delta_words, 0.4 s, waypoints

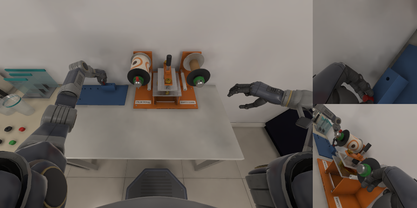R 353 409 313, -36 88 30, -67 -47 57, 60, tips 15 9 124, 24 84 125, 6 84 125, -10 40 66, -22 39 60. L -379 591 611, -14 99 4, -27 0 -96, 5, tips 15 -36 124, 24 -55 126, 6 -58 126, -10 -40 63, -21 -40 57. Base. Head 0 54. Camera 671, 0 81 58, 100 0 0

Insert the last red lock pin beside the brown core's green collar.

R right 0 tipaway 0t500500500i500500500m500500500r500500499l500500500 L up 26 close 5t501488496i499506498m500507497r500500495l500500496 B500500500
